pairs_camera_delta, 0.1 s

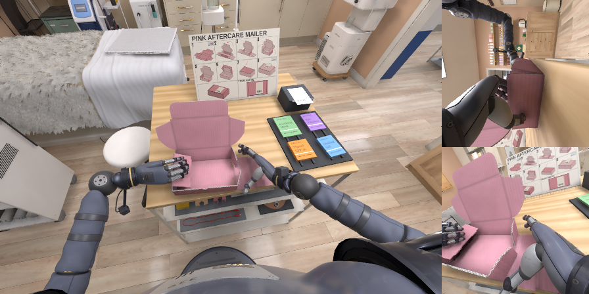R 66 87 641, -82 35 46, -4 -83 56, 96, tips 15 -36 106, 27 143 97, 4 135 112, -13 131 104, -31 125 83. L -150 73 626, 48 -26 84, -87 -5 48, 47, tips 15 -16 125, 21 -79 125, 4 -77 125, -12 -78 122, -27 -80 109. Base. Head -8 54. Camera 1482, 0 -59 -81

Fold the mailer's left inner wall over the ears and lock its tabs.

R: position x=-1 y=-1 z=+2 rotation rx=-0.2 ry=+0.0 rz=+0.0 thumb thumb_x=+0 thumb_y=+0 thumb_z=+0 index index_x=+0 index_y=+0 index_z=+0 middle middle_x=+0 middle_y=+7 middle_z=-3 ring ring_x=+0 ring_y=+1 ring_z=+0 little little_x=+0 little_y=+0 little_z=-1 | L: position x=-2 y=+4 z=+12 rotation rx=-0.3 ry=-1.2 rz=+1.1 grip=-15 thumb thumb_x=+1 thumb_y=-19 thumb_z=-3 index index_x=+0 index_y=+32 index_z=-9 ring ring_x=+0 ring_y=-1 ring_z=+0 little little_x=+0 little_y=+0 little_z=+0 | base forward=+0 left=+0 turn_left=+0.0
